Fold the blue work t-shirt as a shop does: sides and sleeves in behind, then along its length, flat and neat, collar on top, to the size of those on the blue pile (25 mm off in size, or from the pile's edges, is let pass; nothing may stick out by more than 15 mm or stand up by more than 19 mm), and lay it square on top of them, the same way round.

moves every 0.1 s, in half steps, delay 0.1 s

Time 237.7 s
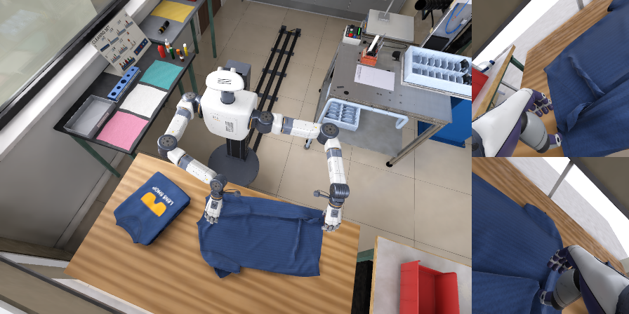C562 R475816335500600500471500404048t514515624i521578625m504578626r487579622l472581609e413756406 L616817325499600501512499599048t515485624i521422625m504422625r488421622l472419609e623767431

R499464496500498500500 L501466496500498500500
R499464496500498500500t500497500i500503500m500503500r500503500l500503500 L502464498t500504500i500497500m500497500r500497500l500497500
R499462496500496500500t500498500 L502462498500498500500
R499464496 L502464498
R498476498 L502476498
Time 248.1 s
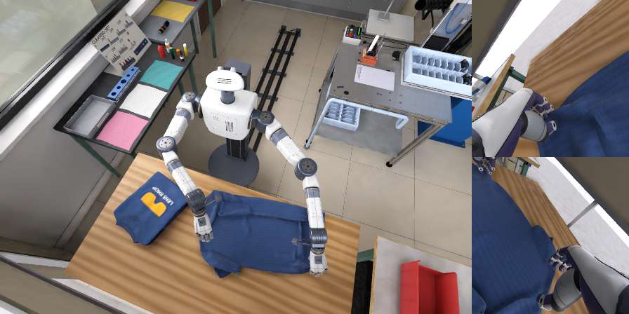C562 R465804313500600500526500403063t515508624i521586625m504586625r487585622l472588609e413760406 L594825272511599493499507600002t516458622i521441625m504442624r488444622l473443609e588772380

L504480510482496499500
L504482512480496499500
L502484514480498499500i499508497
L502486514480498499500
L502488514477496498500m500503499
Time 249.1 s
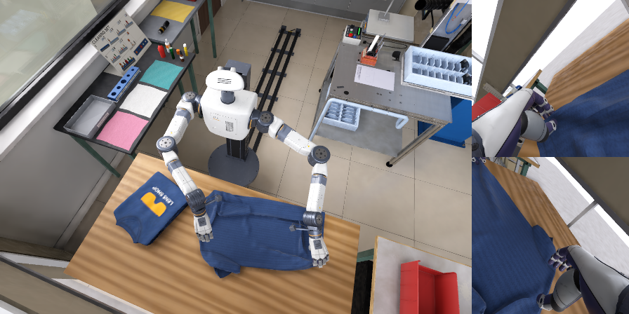C562 R465804313500600500526500403063t515508624i521586625m504586625r487585622l472588609e413760406 L596817277515589458494544590002t516458622i521441625m504442624r488444622l473443609e608772398

L501496508484498499500
L501498506490500500500r500501499
Li500509497
hold
Lr500501500
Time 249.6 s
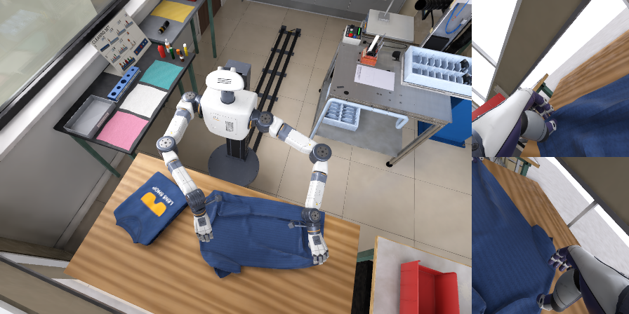C562 R465804313500600500526500403063t515508624i521586625m504586625r487585622l472588609e413760406 L596816279515585449493552585001t516458622i521441625m503442625r488446621l473444609e610773402

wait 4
R496500501 L498500498
R494500501500502500500 L493500497 B500500502
R488500502 L487500494 B500500504
R486500502500502500500 L482500491500502500500 B500500506
R480500503500504500500 L478500489500504500500 B500500508
R478500503 L473500486500504500500 B500500509
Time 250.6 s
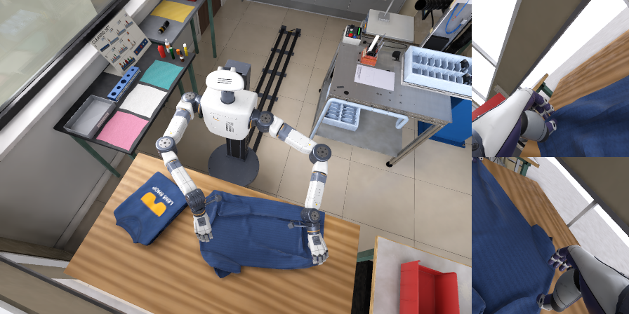C562 R464804313500600500526500403063t515508624i521586625m504586625r487585622l472588609e412760405 L596816279516585449493552585001t516458622i521441625m504442625r487446622l473444609e610773402

R472500504500504500500 L467500485500504500500 B500500511
R468500505500506500500 L463500482500506500500 B500500512
R465502508500506500500 L458500480500506500500 B500500514
R461500508500506500500 L454500477500506500500 B500500515
R459500509500506500500e467490511 L450500476500506500500e479498473 B500500516
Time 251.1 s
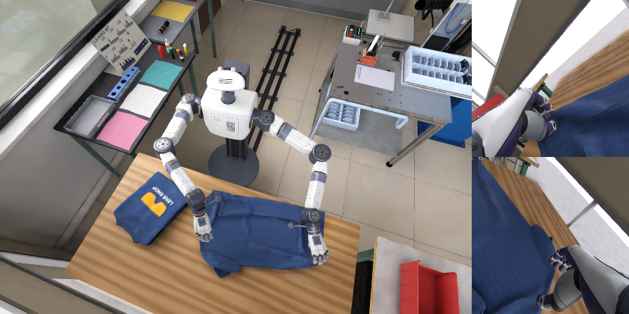C562 R464804313500600500526499403063t515508624i521586625m504586625r487585622l472588609e409760403 L596816279516585449493552585001t516458622i521441625m504442625r487446622l473444609e610774403

R455500507502508500500 L447498474500508500500 B500500518
R451500508502508500500 L443498473500508500500 B500500519
R449500510500508500500 L439500471500508500500 B500500520
R447500510500510500500 L436502470498510500500 B500500521
R445500511500510500500 L434500468500510498500 B500500522
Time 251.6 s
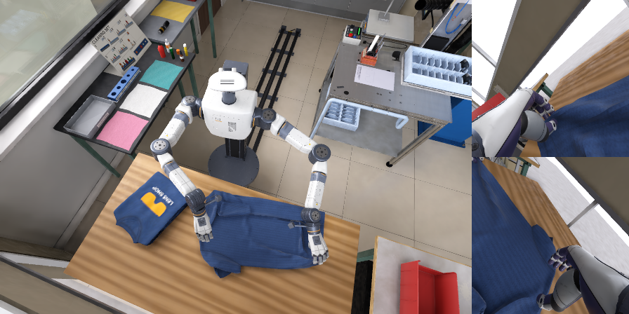C562 R465804313500600500526500403063t515508624i521586625m504586625r487585622l472588609e406758401 L596816279516585450493552585001t516458622i521441625m504442625r487446622l473444609e610775403

R443500511500510500500 L430500467500510500500 B500500523
R441500509500510500500 L428498465500510500500 B500500523
R439500510500510500500e455494521 L428500465500510500500 B500500524
R439500512500510500500e455492521 L426500465500510500500 B500500524
R437500512500510500500e455494521 L426500465500510500500 B500500525
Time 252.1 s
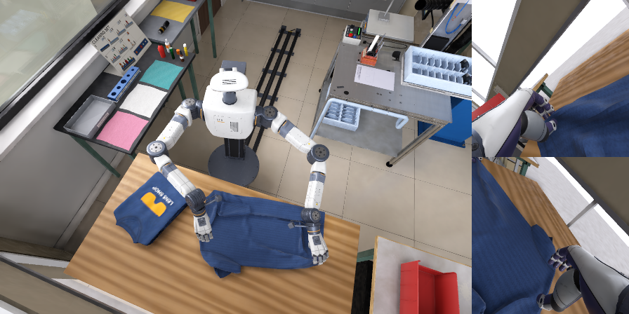C562 R464804313500600500525500403063t515508624i521586625m504586625r487585622l472588609e402758398 L596816279516585449493552585001t516458622i521441625m504442625r487446622l473444609e609776403

R437500512500510500500 L426500465498510500500 B500500524
R437500512500510500500 L423500464498510500500e460498464 B500500525
R437500512500510500500 L423500464500510500500 B500500525
R437500512502510500500 L426498465500510500500 B500500525
R439500512502510500500 L428500465500510500500 B500500524
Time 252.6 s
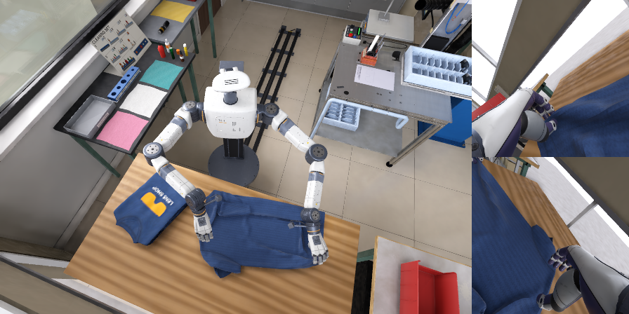C562 R465804313500600499526499403063t515508624i521586625m504586625r487585622l472588609e398758394 L596816279516585449493552585001t516458622i521441625m504442625r487446622l473444609e605777404

R441500511500510500500 L428502465500510500500 B500500523
R443502509500510500500e459494525 L430500467500510500500 B500500523
R443500509500510500500 L432500468500510500500 B500500522
R445500511500510500500 L436500470500510500500 B500500521
R449498510500508502500 L436500470500508500500 B500500521
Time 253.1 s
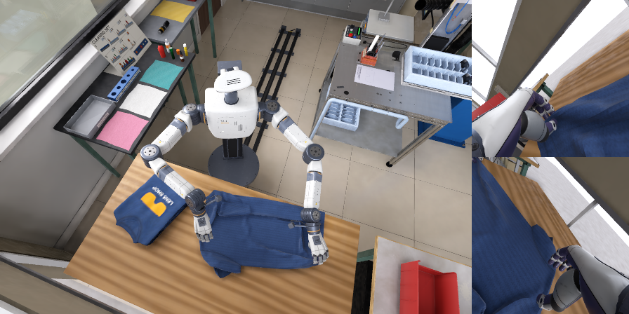C562 R465804313501600500525500403063t515508624i521586625m504586625r487585622l472588609e396757392 L596816279516585449493552585001t516458622i521441625m504442625r487446622l473444609e602777405

R451500508500508500500 L441500471500508500500 B500500520
R453500508500508500500 L445500472500508500500 B500500518
R455500509500508500500 L450500476500508500500e463494473 B500500517
R459500509500506500500 L450498478500506498500e466492477 B500500516
R462500506500506500500 L456498479500506498500 B500500515
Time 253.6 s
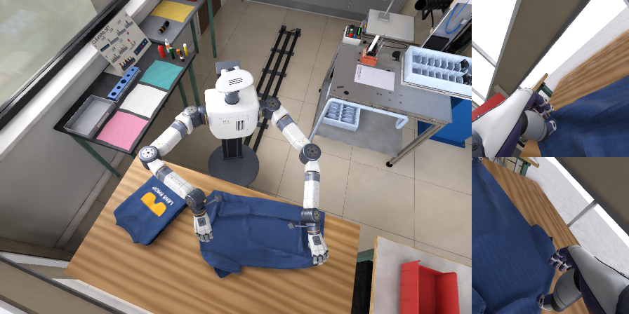C562 R464804313500600500525500403063t515508624i521586625m504586625r487585622l472588609e394758390 L596816279516585449493552585001t516458622i521441625m504442625r487446622l473444609e598777405

R466500505 L460502480500506500500 B500500513
R472498504500504500500 L465500481 B500500512
R474500504500504500500 L469500485500504500500 B500500510
R478500503500504500500 L474500488500504500500 B500500509
R482500503500504500500 L480500491 B500500507
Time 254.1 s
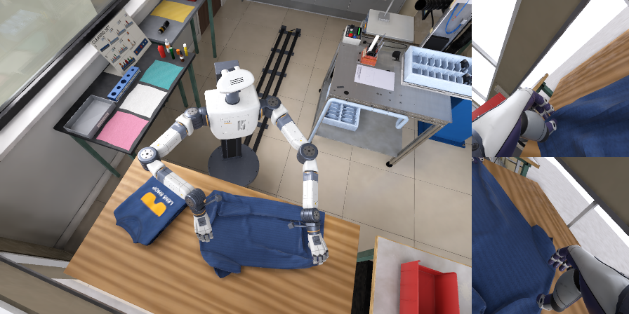C562 R465804313501600500526499403063t515508624i521586625m504586625r487585622l472588609e393759389 L596816279516585449493552585001t516458622i521441625m504442625r487446622l473444609e594777405

R488500502 L485500492500502500500 B500500505
R492500501 L491500495 B500500503
hold
L498500498
hold
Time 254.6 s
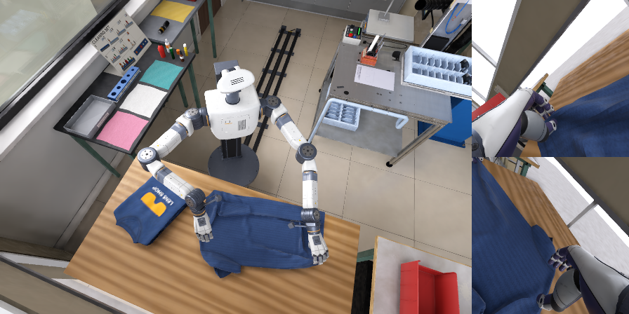C562 R464804313501600500526499403063t515508624i521586625m504586625r487585622l472588609e392759389 L596816279516585449493552585001t516458622i521441625m504442625r487446622l473444609e593777405

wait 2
L500500500
R500500498
R501502492
R501504484
R503506469500502500500
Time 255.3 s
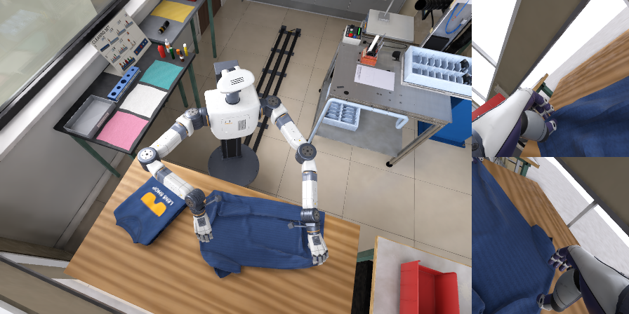C562 R464804312501600500526499403063t515508624i521586625m504586625r487585622l472588609e393759388 L596816279516585449493552585001t516458622i521441625m504442625r487446622l473444609e593777405

R504508459
R504512451500502500500
R504512449500502500500
R504512447
R504510449498502500500t500501500i500499500m500499500
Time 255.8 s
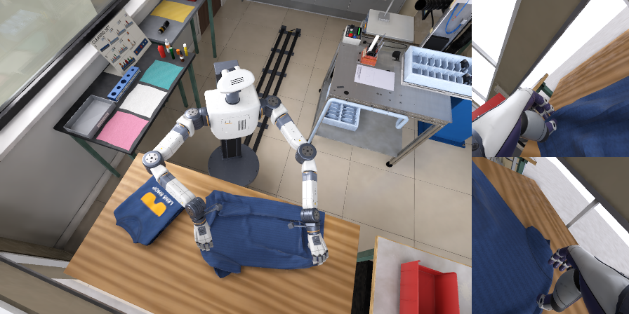C562 R465806302501600500525500403063t515508624i521586625m504586625r487585622l472588609e400761384 L596816279516585449493552585001t516458622i521441625m504442625r487446622l473444609e593777405

R504512449500504502500
R506512448
R506510448e546502483
R504510449498502500500l500499500
R502510451
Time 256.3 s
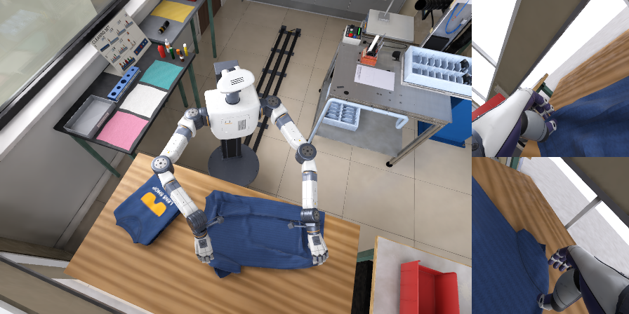C562 R466809289500600501523501403061t515509624i521585625m504585625r487585622l472588609e411762378 L596816278516585449493552585001t516458622i521441625m504442625r487446622l473444609e593777405

R503512457498502500500
R503508467
R503504479500502500500
hold
hold
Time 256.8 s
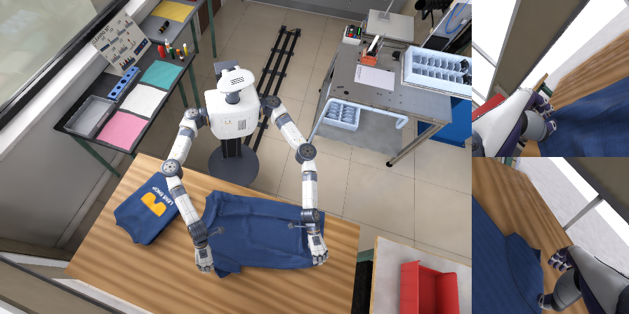C562 R467811279500600500521500402061t515509624i521585625m504585625r487585622l472587609e422764375 L596816278516585449493552585001t516458622i521441625m504442625r487446622l473444609e593776405

hold
R500504498
R499508496l500501500
R501516494500502500500
R501522492t500499500
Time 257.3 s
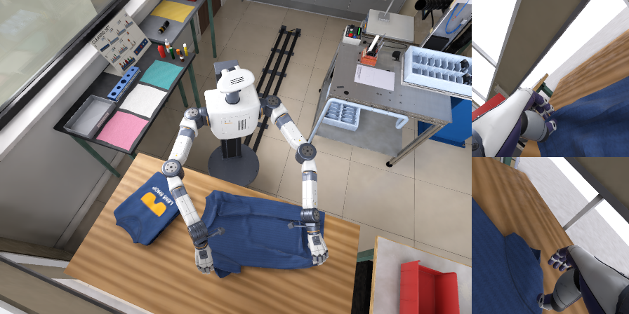C562 R467812278500600500521500402061t515509624i521585625m504585625r487585622l472587609e423765375 L596816279516585449493552585001t516458622i521441625m504442625r487446622l473444609e593776405

R500526490498504500500
R498526490i500501500m500501500
R499526494500504500500
R501526496
R502524498
